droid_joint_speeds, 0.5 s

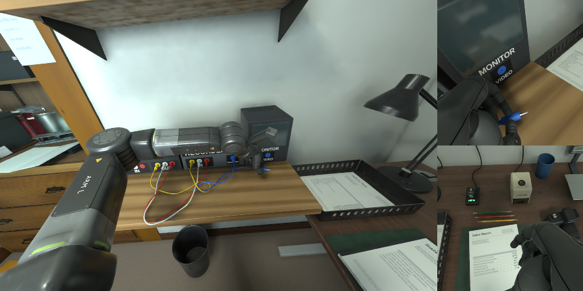R joints 138 64 -97 120 -89 101 -34, 459 -279 162, 38 42 -82, 18 -91 -38, 50, tips 15 2 125, 15 91 125, 7 43 74, -10 40 66, -21 39 60. L joints 116 49 -102 105 -108 58 -95, 585 163 39, 3 -38 -93, -97 -24 6, 0, tips 18 -36 106, 18 -57 108, 6 -45 63, -10 -42 56, -22 -42 51. Torso joints 181. Base. Head 33 22. Camera 158 50 407, 71 50 -50, 53 -84 -9

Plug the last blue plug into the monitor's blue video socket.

[0.01, 0.00, 0.00, 0.00, 0.00, 0.01, 0.00, 0.48, 0.000, 0.000, 0.000, 0.000, 0.000, 0.000, 0.000, 0.000, 0.000, 0.000, 0.000, 0.000, 0.000, 0.000, 0.000, 0.13, -0.19, -0.03, -0.02, 0.06, 0.40, 0.76, 1.00, 0.000, 0.000, 0.000, 0.000, 0.000, 0.000, 0.000, 0.000, 0.000, 0.000, 0.000, 0.000, 0.000, 0.000, 0.000, -0.002, 0.000, 0.000, 0.000, 0.00, 0.00]
